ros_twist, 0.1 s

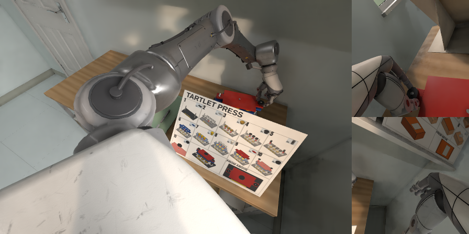R 574 -41 542, 0 0 -100, 100 0 0, 104, tips 9 -10 133, 25 112 135, 7 113 135, -11 113 131. L 722 256 119, 1 0 -100, 12 99 0, 12, tips 15 -31 134, 16 -70 135, 7 -48 68, -11 -47 60. Base. Head 58 53. Camera 97 65 651, 32 51 -80, 84 -54 0

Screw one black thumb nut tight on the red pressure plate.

right_twist: {linear: {x: -0.003, y: -0.004, z: 0.001}, angular: {x: 0.00, y: 0.00, z: 0.00}}
right_gripper: {position: 0.104}
right_thumb: {thumb_x: 0.000, thumb_y: 0.000, thumb_z: 0.000}
right_index: {index_x: 0.000, index_y: 0.000, index_z: 0.000}
right_middle: {middle_x: 0.000, middle_y: 0.000, middle_z: 0.000}
right_ring: {ring_x: 0.000, ring_y: 0.000, ring_z: 0.000}
left_twist: {linear: {x: 0.000, y: 0.000, z: 0.000}, angular: {x: 0.00, y: 0.00, z: 0.00}}
left_gripper: {position: 0.013}
left_thumb: {thumb_x: -0.009, thumb_y: 0.007, thumb_z: -0.002}
left_index: {index_x: -0.001, index_y: -0.009, index_z: -0.009}
left_middle: {middle_x: 0.000, middle_y: 0.000, middle_z: 0.000}
left_ring: {ring_x: 0.000, ring_y: 0.000, ring_z: 0.000}
cmd_vel: {linear: {x: 0.000, y: 0.000}, angular: {z: 0.00}}
head: {pan: 0.00, tilt: 0.00}
